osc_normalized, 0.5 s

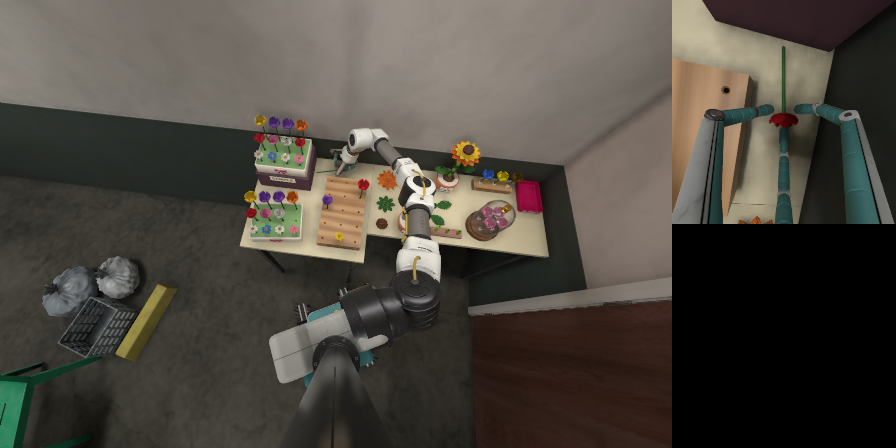R 715 -289 26, 21 22 -95, 69 -72 -1, 36, tips 0 -24 199, 21 13 199, -22 12 199. Base. Camera 31 -28 1177, 34 -12 -93, -34 -94 0

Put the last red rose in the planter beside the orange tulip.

[0.000, 0.000, 0.000, 0.000, 0.000, 0.000, 0.83, 0.000, 0.023, 0.000, -0.016, -0.011, 0.000, 0.017, -0.010, 0.000, 0.000, 0.000, 0.000]
